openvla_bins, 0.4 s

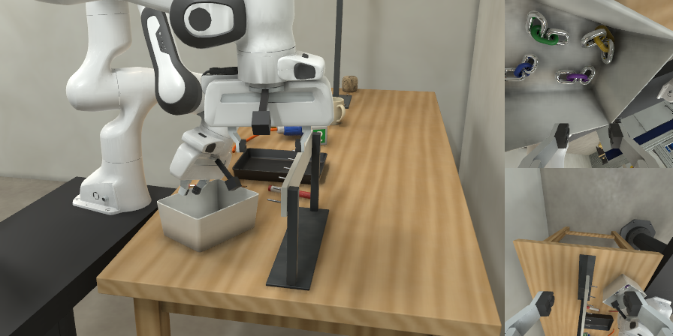R 29 -38 931, 6 92 38, -99 0 15, 80. L -145 51 1377, -42 88 20, -44 -1 -90, 45. Camera 639, -1 -94 -35

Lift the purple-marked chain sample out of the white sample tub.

128 128 128 128 128 128 255 122 140 133 113 138 134 134
